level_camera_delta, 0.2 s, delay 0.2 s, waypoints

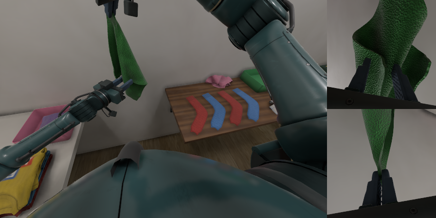R -164 63 448, -47 64 61, -70 15 -70, 4. L -169 293 413, 46 6 89, -89 -1 46, 38. Base. Head -14 50. Camera 1334, 0 77 64, 100 0 0

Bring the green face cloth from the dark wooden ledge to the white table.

R499500500500500500502 L500500500500500500486 B500500500
